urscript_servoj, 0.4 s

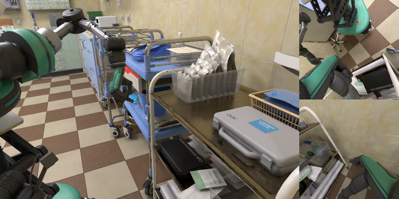R joints 22 16 -23 120 8 -65 82, 564 -53 645, 26 70 -67, 84 -51 -21, 96, tips 15 -12 123, 21 106 124, 4 106 125, -13 107 122, -28 104 102. L joints 42 114 -24 132 111 -57 -106, 452 339 781, 59 25 -77, 43 71 56, 0, tips 21 -44 81, 17 -48 125, 6 -43 75, -10 -40 66, -22 -39 60. Torso joints 78. Camera 799 -288 1094, -36 84 -40, 93 38 -4
servoj([0.3855, 0.2852, -0.3932, 2.0984, 0.1387, -1.1356, 1.4363]) # right
rq_move(0) # right
set_thumb([0.015, -0.012, 0.123]) # right
set_index([0.021, 0.106, 0.124]) # right
set_middle([0.004, 0.106, 0.125]) # right
set_ring([-0.013, 0.107, 0.122]) # right
set_little([-0.028, 0.104, 0.102]) # right
servoj([0.7335, 1.9811, -0.4116, 2.3030, 1.9441, -0.9905, -1.8447]) # left
rq_move(255) # left
set_thumb([0.021, -0.044, 0.081]) # left
set_index([0.017, -0.048, 0.125]) # left
set_middle([0.006, -0.043, 0.075]) # left
set_ring([-0.010, -0.040, 0.066]) # left
set_little([-0.022, -0.039, 0.060]) # left
set_torso([0.078])

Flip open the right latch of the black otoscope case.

servoj([0.6956, 1.8932, -0.6958, 2.2756, 1.8267, -0.4487, -1.5339]) # left
set_thumb([0.022, -0.045, 0.080]) # left
set_middle([0.007, -0.043, 0.075]) # left
